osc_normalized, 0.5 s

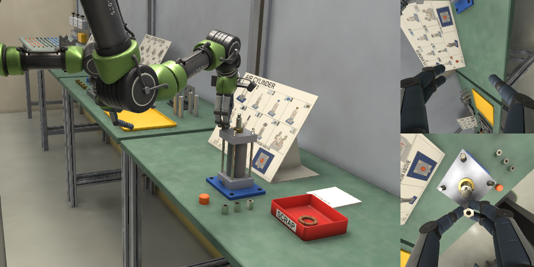R 555 39 198, -1 0 -100, -71 -70 0, 6, tips 0 -12 145, 12 11 146, -12 10 145. L 363 228 187, 81 13 -56, -58 28 -77, 80, tips 0 49 145, 12 -48 147, -12 -48 147. Base. Camera -93 -1100 569, 43 85 -30, 90 -44 4

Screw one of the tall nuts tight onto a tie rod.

[-0.071, -0.081, 0.017, -0.002, -0.004, 0.073, 0.77, 0.000, -0.088, 0.022, 0.000, 0.090, 0.032, 0.000, 0.064, 0.019, 0.000, 0.001, 0.000, 0.000, 0.000, 0.000, -0.27, 0.000, 0.000, 0.000, 0.000, 0.000, 0.000, 0.000, 0.000, 0.000, 0.000, 0.000, 0.000]
